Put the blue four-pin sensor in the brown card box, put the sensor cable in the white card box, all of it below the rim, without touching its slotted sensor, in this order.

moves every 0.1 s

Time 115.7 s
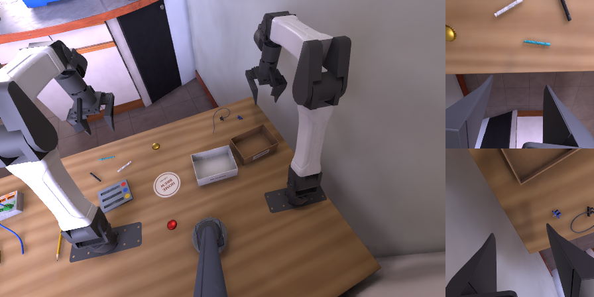C557 R537629385500600497402499478075 L393630353501600498402500478075

R500500500500500500494
R493503502500506500500
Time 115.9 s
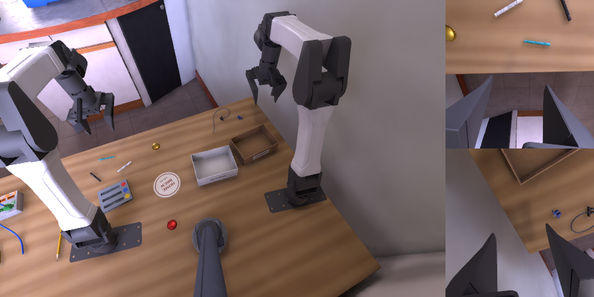C557 R537629385500600497402499478069 L393630353501600498402500478075

R482507504500516500489
R474511506501527499500
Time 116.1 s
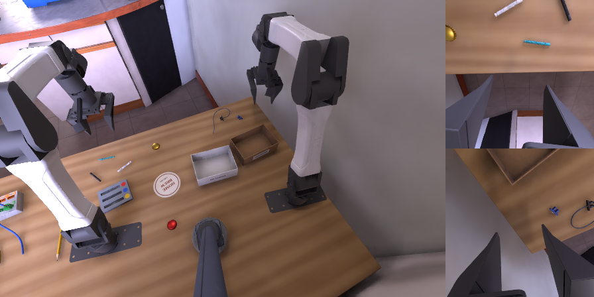C557 R535629386500600497401499487062 L393630353501600498402500478075

R468514508501535499494
R467516508501538499500
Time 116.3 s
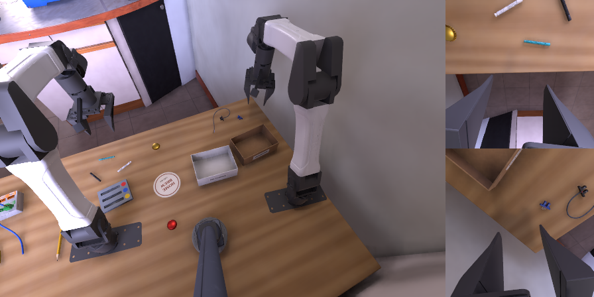C557 R527632387500600498401500517056 L393630353501600498402500478075

R469518508501540499492
R472523507501539499500
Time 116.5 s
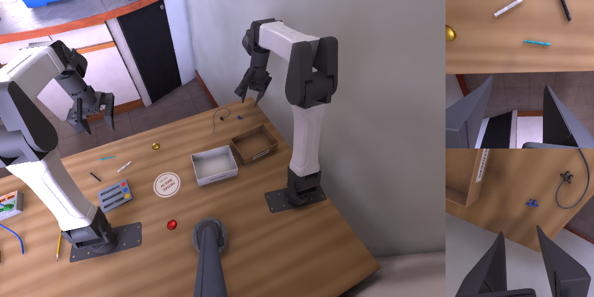C557 R521635389499600500410500543048 L393630353501600498402500478075

R476532505500538499500
R484536502500528499500
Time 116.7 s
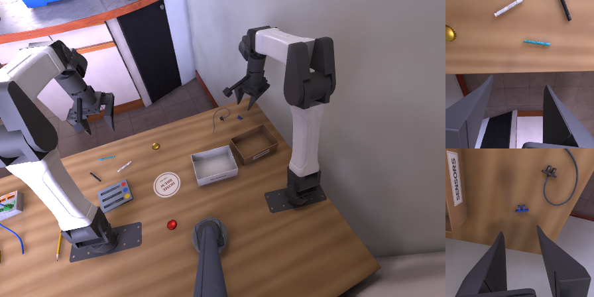C557 R517639390499600501420499560048 L393630353501600498402500478075

R492535500499515499500
R498526499499505499500
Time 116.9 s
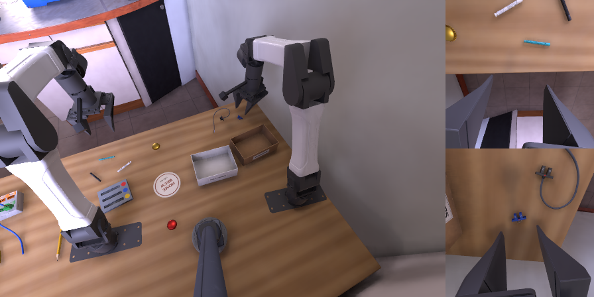C557 R515645390500600501428499569048 L393630353501600498402500478075

R499515500
R500508499
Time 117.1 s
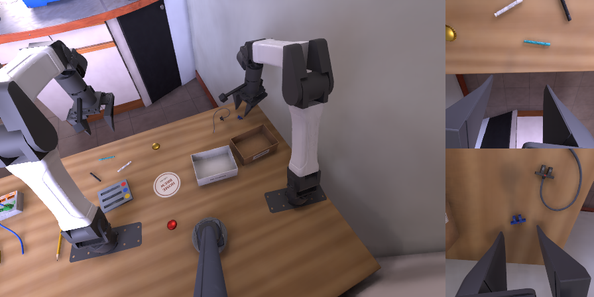C557 R515647391500600501429499570048 L393630353501600498402500478075

hold
hold
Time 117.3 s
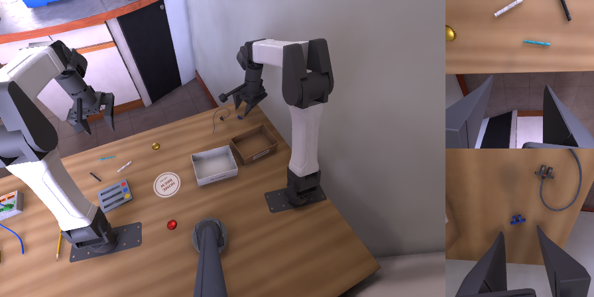C557 R515648391500600501429499570048 L393630353501600498402500478075

R500509498
R500514498499499499500
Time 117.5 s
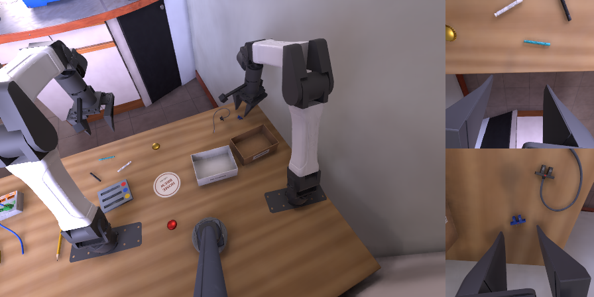C557 R515648391500600501428499570048 L393630353501600498402500478075

R501518498499498499500
R501519498
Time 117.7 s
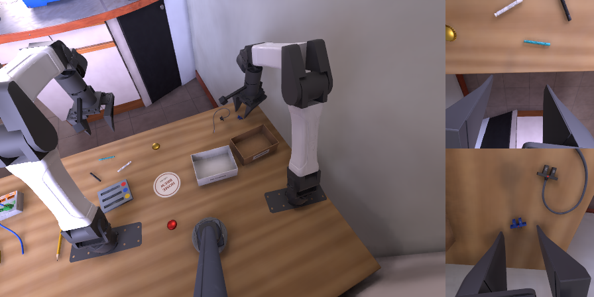C557 R515651391500600501428499569048 L393630353501600498402500478075

R500517498499498499500
R500515498
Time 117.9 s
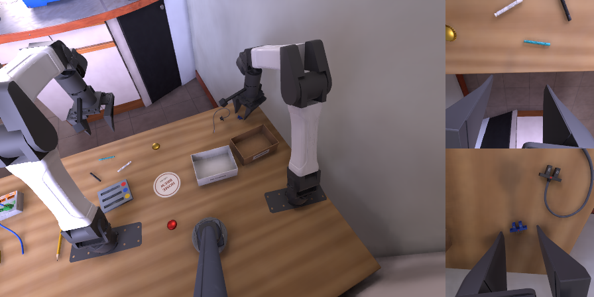C557 R515653391500600501428499569048 L393630353501600498402500478075

R500512498
hold
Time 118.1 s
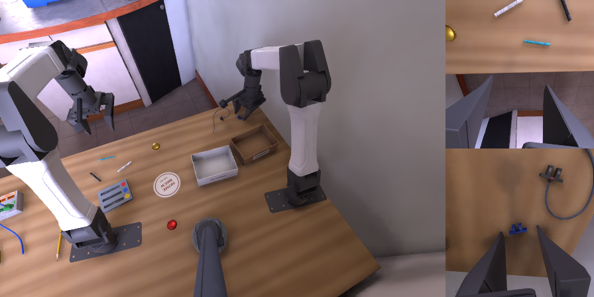C557 R515654391500600501427499569048 L393630353501600498402500478075

R501507498
R501506498499499499472
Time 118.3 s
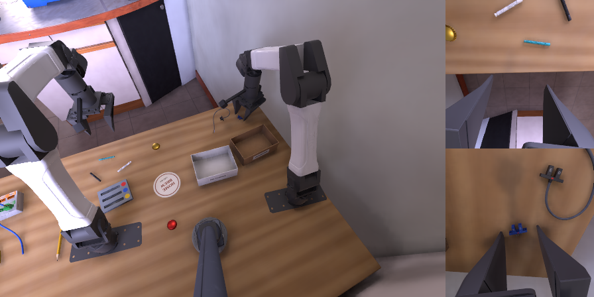C557 R515655391499600501427499569048 L393630353501600498402500478075

hold
hold
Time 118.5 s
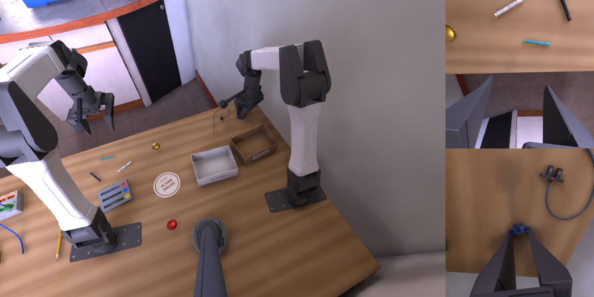C557 R515655391499600501427499569024 L393630353501600498402500478075

hold
hold
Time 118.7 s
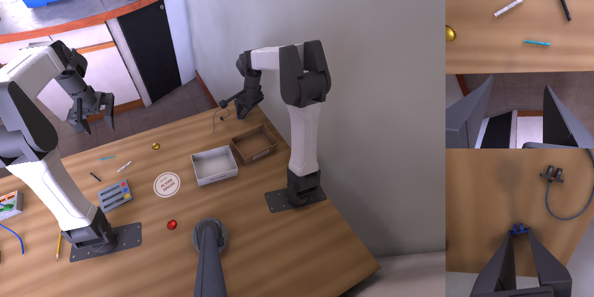C557 R515655391500600501427499569024 L393630353501600498402500478075

R501506498499499499495
hold
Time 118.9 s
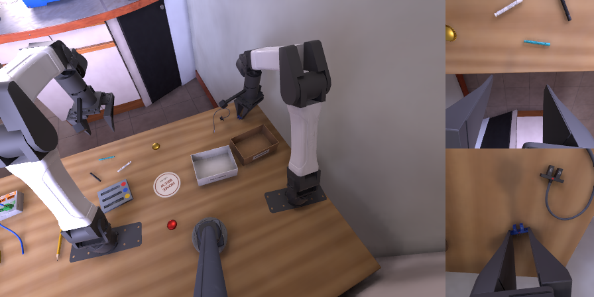C557 R515655391500600501427499569024 L393630353501600498402500478075

hold
R500494498
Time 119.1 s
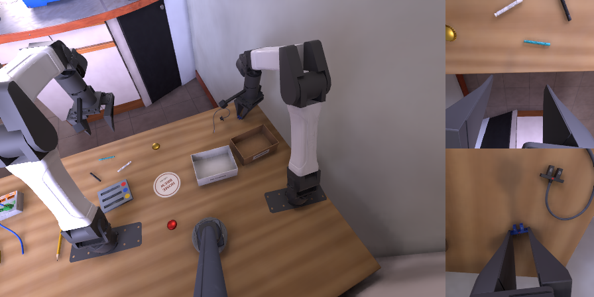C557 R515655391500600501427499569024 L393630353501600498402500478075

R500481498
R500464500500498500500
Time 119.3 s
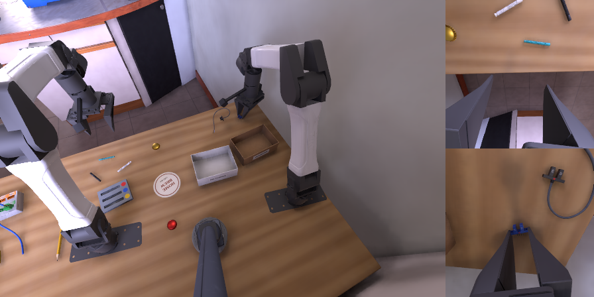C557 R516651389500600498427502569024 L393630353501600498402500478075

R500450500501495500500
R501443491503486501500
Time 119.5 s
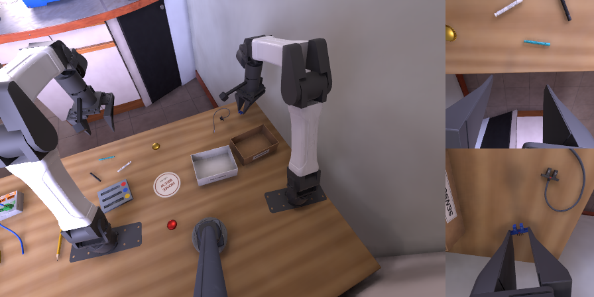C557 R516642389501600498424502565024 L393630353501600498402500478075

R505446478503477501500
R509463462502469501500
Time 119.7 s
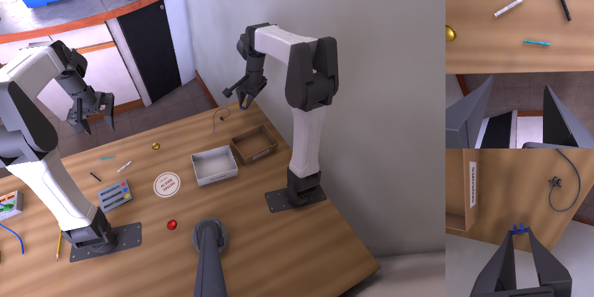C557 R517635385500600499417501556024 L393630353501600498402500478075

R511480452501465501500
R514492444500462500500
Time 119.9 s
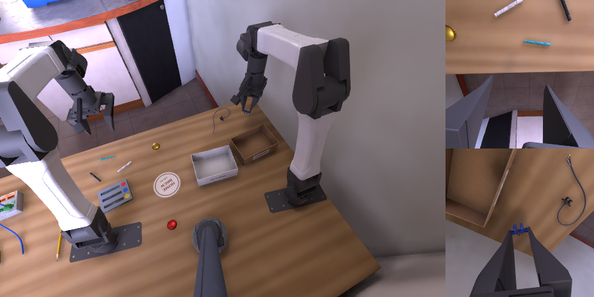C557 R519630374500600500404500528024 L393630353501600498402500478075

R515498443500462500500
R515501446501465500500
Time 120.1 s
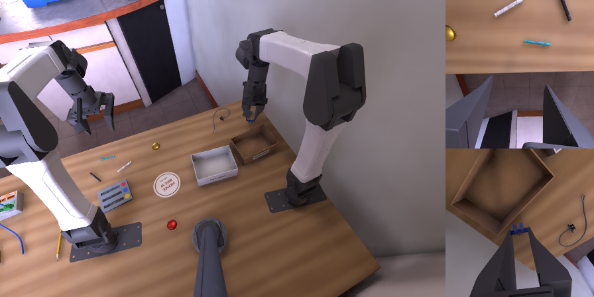C557 R522630363500600499400500503024 L393630353501600498402500478075

R514503450501469500500
R511508459501476500500
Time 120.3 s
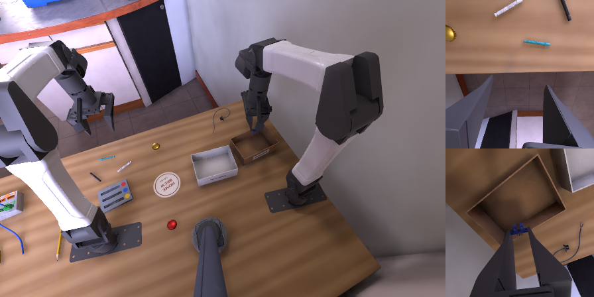C557 R525631353500600500401500483024 L393630353501600498402500478075

R508512472501484500500
R505511485500491500500
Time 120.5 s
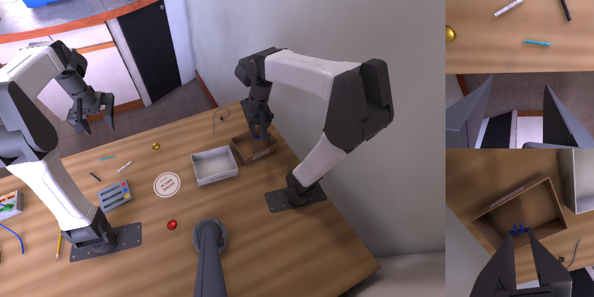C557 R526634348500600500403500474024 L393630353501600498402500478075

hold
hold
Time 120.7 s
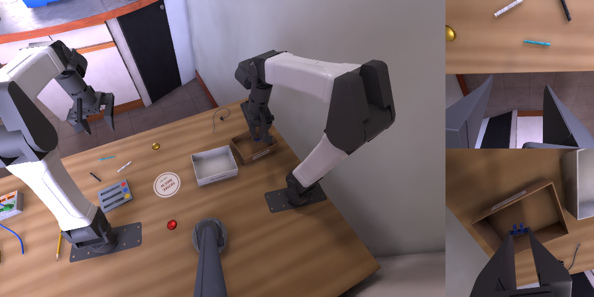C557 R526634348500600499404500473024 L393630353501600498402500478075

hold
R500510500
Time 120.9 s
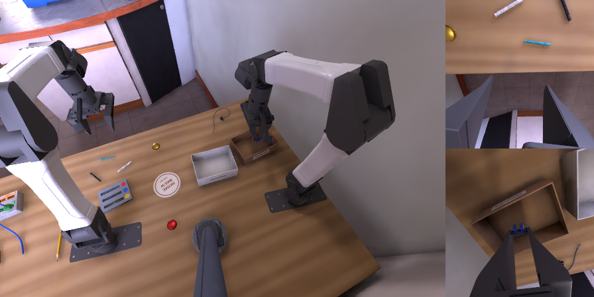C557 R526635348500600499404500473024 L393630353501600498402500478075

R500521500
R501530500
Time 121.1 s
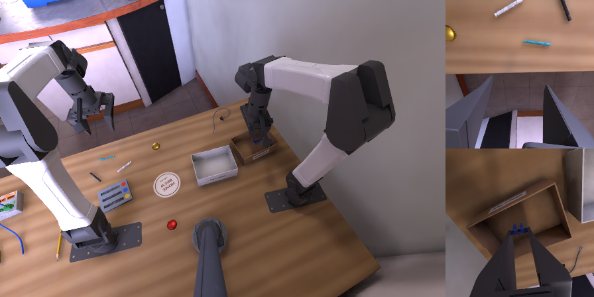C557 R526638348500600500404499474024 L393630353501600498402500478075

R501535501
R500534500
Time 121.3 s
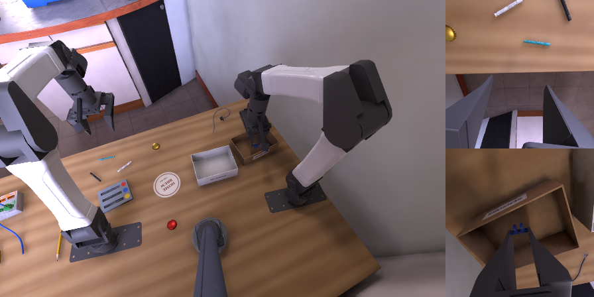C557 R526644348499600500404500473024 L393630353501600498402500478075

R501529499
R502523499
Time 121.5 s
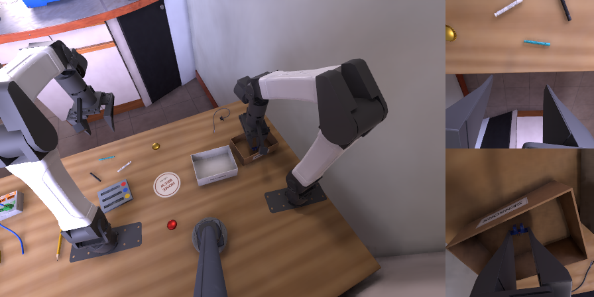C557 R526650349499600501404500473024 L393630353501600498402500478075

R501518498500499499510
R501511498
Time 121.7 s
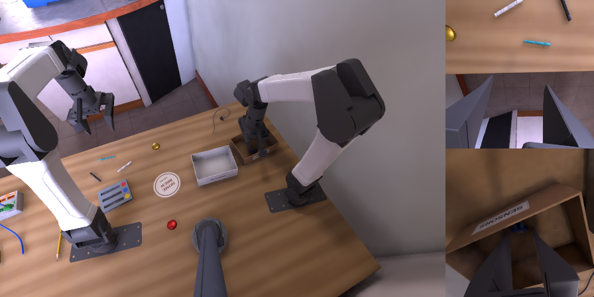C557 R526653348499600501404500473034 L393630353501600498402500478075

hold
hold
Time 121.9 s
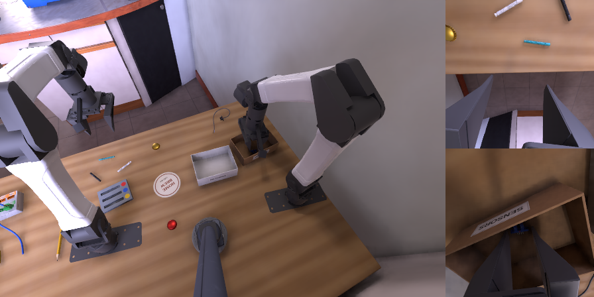C557 R526653348500600501404500473034 L393630353501600498402500478075

hold
hold
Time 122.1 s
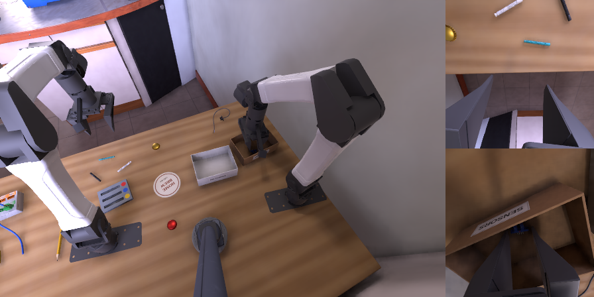C557 R526653348499600501404500473034 L393630353501600498402500478075

R501491499
R501478499499499500500
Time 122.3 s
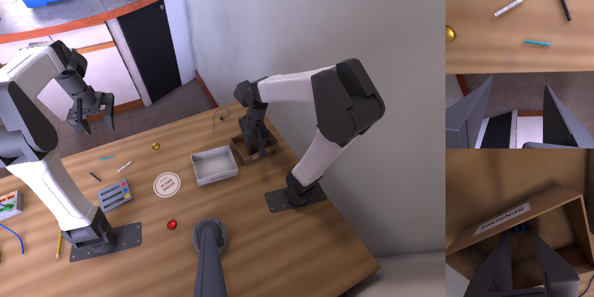C557 R526653348500600500404500472034 L393630353501600498402500478075

R499461502500497500500
R495450507501493501500
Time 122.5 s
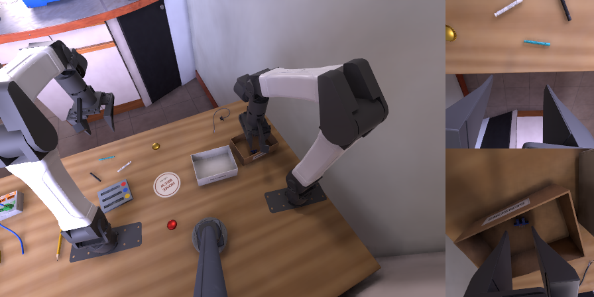C557 R526644348501600498404500470034 L393630353501600498402500478075

R487451518502481501500
R480462527502468501497
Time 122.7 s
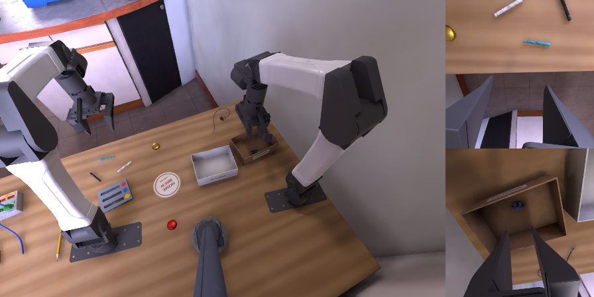C557 R523635352500600501410500456034 L393630353501600498402500478075

R476480532500460500500
R476494535499459499500
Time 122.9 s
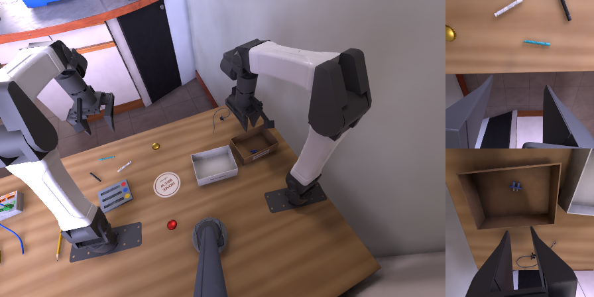C557 R519631359500600501426500433031 L393630353501600498402500478075

R476500534499459499500
R475501534500458500500
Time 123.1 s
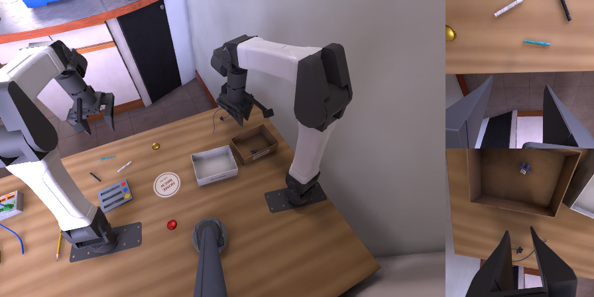C557 R515631364500600500441500419031 L393630353501600498402500478075

R475501534500458500500
R476501534500458500497
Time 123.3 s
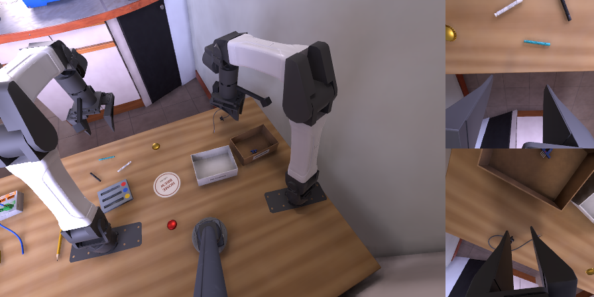C557 R509631373499600501474501404031 L393630353501600498402500478075

R476502532500459499500
R476503531500459500500
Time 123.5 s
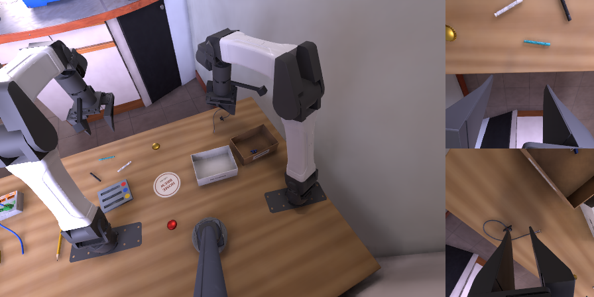C557 R505631379499600501501501400028 L393630353501600498402500478075

R475503532502459500500
R474504535506459502500
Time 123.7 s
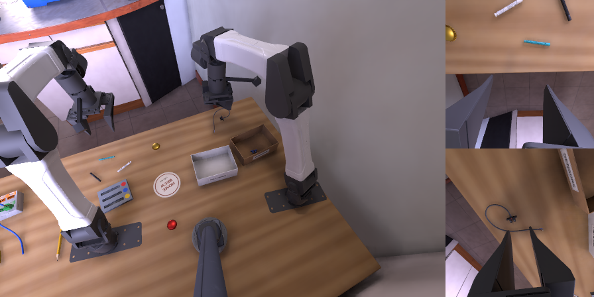C557 R500632386498600503529504404028 L393630353501600498402500478075

R473508536509459503500
R474514536511462503497
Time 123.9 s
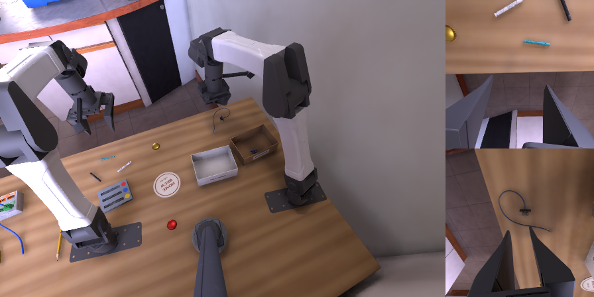C557 R496632391494600507548509413028 L393630353501600498402500478075

R479528529507470500497
R487541518501479497500
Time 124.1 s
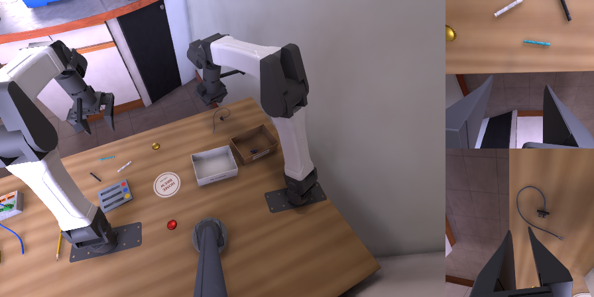C557 R492635398490599513566516426025 L393630353501600498402500478075

R494543508497488495500
R499535501496495496500
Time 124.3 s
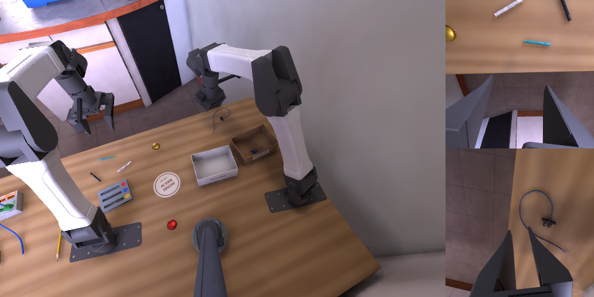C557 R490645400493599510573512433025 L393630353501600498402500478075

R502522500497499497500
hold
